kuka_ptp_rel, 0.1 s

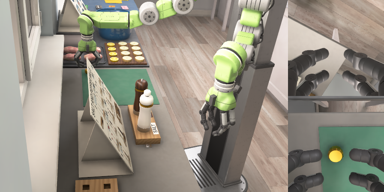R joints 20 27 27 33 147 105 -43, 585 -385 47, 0 0 -100, -98 19 0, 33, tips 18 -25 131, 18 25 130, -18 25 130, -18 -25 131. L joints 45 -10 77 50 108 161 -12, 384 501 229, 0 0 -100, -26 97 0, 21, tips 18 18 147, 18 -18 147, -18 -18 146, -18 18 147. Torso joints 765. Base. Camera 994 1253 887, -36 -78 -51, -92 37 8

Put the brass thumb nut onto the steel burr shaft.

R: PTP_REL {A1 0.03, A2 1.87, A3 -2.91, A4 -1.15, A5 1.32, A6 -2.95, A7 1.29}
R: GRIP(24.5)
L: GRIP(21.2)
